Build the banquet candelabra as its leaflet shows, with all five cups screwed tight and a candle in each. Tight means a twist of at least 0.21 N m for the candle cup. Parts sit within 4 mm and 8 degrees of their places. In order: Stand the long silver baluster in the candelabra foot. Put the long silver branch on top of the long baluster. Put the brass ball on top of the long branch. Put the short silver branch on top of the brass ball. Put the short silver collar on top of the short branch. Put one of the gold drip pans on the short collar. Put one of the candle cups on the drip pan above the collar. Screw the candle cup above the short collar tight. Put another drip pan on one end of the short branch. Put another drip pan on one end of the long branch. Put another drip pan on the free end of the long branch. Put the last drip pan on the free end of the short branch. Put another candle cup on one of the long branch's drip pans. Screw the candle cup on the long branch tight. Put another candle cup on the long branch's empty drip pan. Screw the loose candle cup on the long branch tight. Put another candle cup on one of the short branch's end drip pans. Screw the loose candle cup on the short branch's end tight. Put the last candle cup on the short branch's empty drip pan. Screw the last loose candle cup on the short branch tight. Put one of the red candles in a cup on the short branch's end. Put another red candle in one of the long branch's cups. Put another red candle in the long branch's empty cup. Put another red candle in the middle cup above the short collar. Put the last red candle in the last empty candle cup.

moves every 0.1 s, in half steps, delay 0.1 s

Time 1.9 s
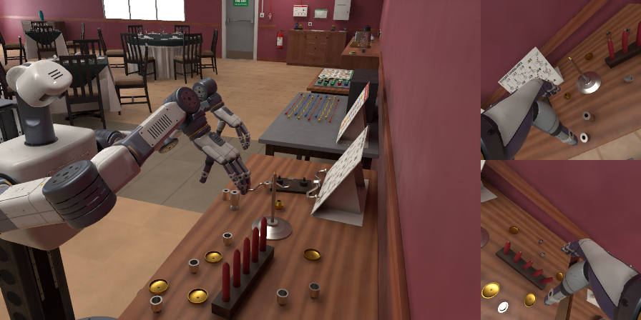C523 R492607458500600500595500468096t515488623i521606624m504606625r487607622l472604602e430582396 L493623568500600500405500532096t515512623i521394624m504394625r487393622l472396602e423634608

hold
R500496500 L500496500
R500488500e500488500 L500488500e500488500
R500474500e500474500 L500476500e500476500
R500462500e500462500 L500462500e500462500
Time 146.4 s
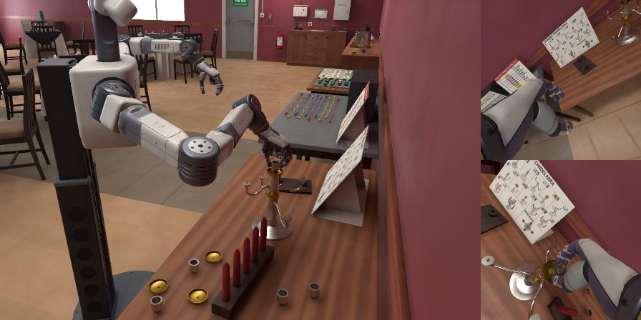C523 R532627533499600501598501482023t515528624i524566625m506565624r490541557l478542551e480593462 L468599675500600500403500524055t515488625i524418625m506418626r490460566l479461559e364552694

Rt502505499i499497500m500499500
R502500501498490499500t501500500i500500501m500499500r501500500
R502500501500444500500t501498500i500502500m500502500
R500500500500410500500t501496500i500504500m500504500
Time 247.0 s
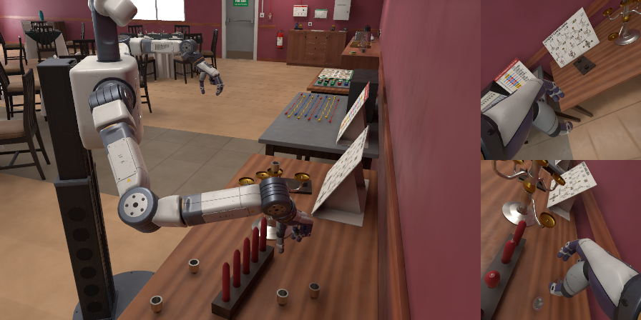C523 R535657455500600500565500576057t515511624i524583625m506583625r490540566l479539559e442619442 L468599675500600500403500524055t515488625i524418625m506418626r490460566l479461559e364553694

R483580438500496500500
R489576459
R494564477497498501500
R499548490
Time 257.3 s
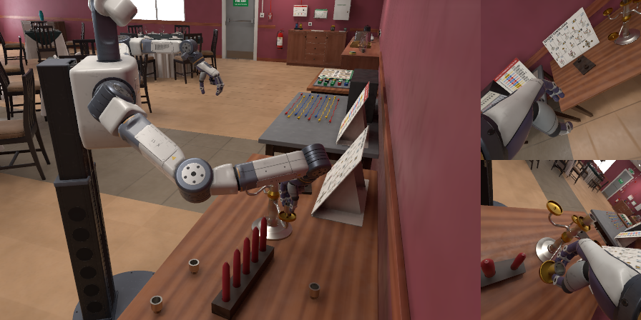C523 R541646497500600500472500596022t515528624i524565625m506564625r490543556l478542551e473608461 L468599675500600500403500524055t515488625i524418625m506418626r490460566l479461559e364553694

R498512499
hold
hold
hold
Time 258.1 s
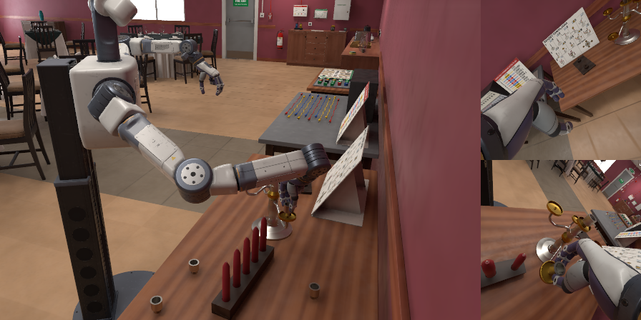C523 R541645497500600500472500596022t515528624i524565625m506564625r490543556l478542551e473607461 L468599675500600500403500524055t515488625i524418625m506418626r490460566l479461559e364553694

R500462500
R500474500
R500488500
hold
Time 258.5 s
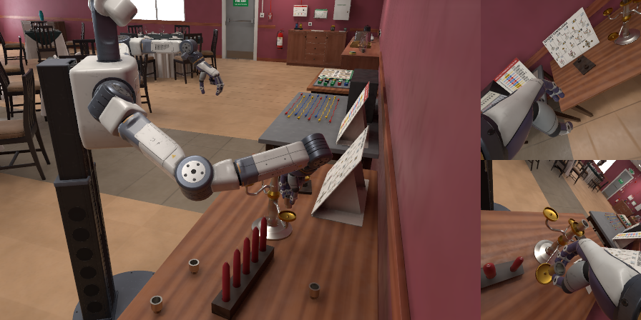C523 R541638497500600500472500596022t515528624i524565625m506564625r490543556l478542551e474605460 L468599675500600500403500524055t515488625i524418625m506418626r490460566l479461559e364553694

hold
hold
R497508501
R497520501
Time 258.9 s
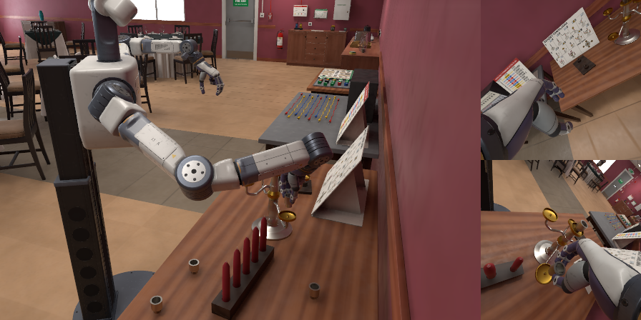C523 R541639497500600500472500596022t515528624i524565625m506564625r490543556l478542551e474605460 L468599675500600500403500524055t515488625i524418625m506418626r490460566l479461559e364553694

R498530499
R500530500
R500526500
R500520500
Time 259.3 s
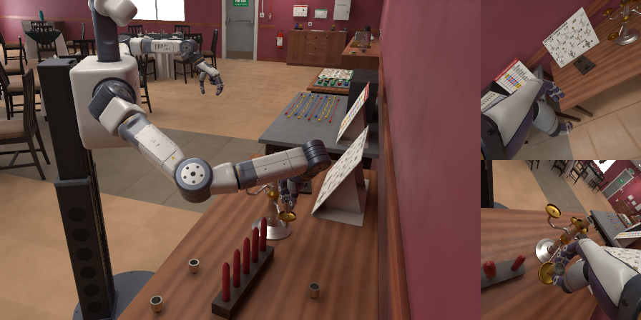C523 R540645497500600500472500596022t515528624i524565625m506564625r490543556l478542551e473608461 L468599675500600500403500524055t515488625i524418625m506418626r490460566l479461559e364553694

R500514500
R500510500
R500508500
R500506500t502515497i498489497m500493498
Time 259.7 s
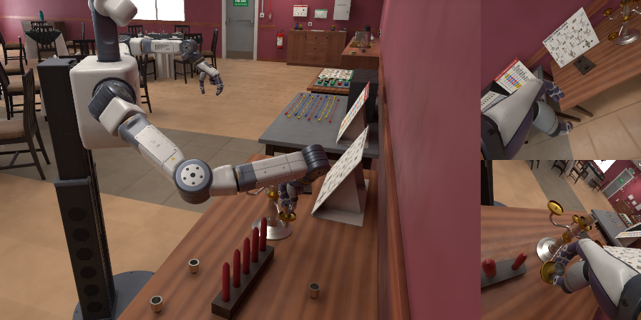C523 R540647497500600500472500596022t516527624i524564625m506563624r490543556l478542551e473608461 L468599675500600500403500524055t515488625i524418625m506418626r490460566l479461559e364553694

R499504502
hold
Rt502518495i498491497m500496498
hold
hold
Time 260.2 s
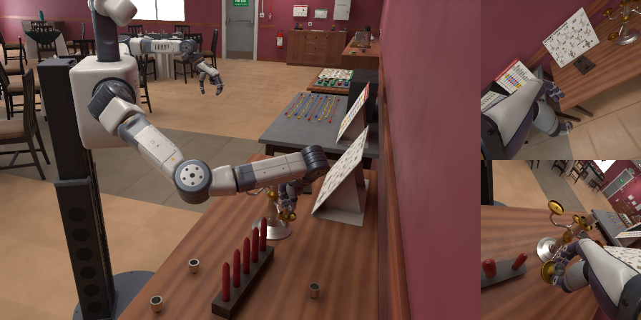C523 R540647497500600500472500596022t516526624i524563625m506563624r490543556l478542551e472609461 L468599675500600500403500524055t515488625i524418625m506418626r490460566l479461559e364553694

R502504501500522500500
R502504501500548500500
R501504498500578500500
R501504498500600500500e426522439
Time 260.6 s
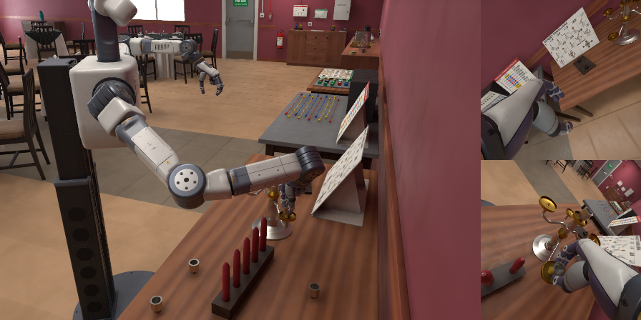C523 R540647497500600500502500600022t516527624i524564625m506563624r490543556l478542551e466612455 L468599675500600500403500524055t515488625i524418625m506418626r490460566l479461559e364553694

R501504498500610500500
R501504498501610498500
R500504500501610498500e441524473
R500504500501608498500e457540500
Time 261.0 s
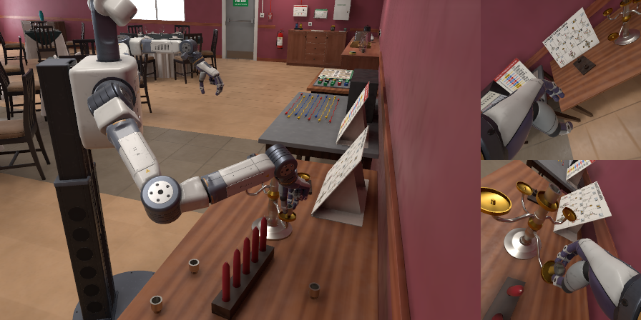C523 R540647496500600499572501569022t515527624i524564625m506563624r490543556l478542551e452615446 L468599675500600500403500524055t515488625i524418625m506418626r490460566l479461559e364553694

R501504498501610498500
R501504498500612500500
R501504498500612500500
R501504498500610500500
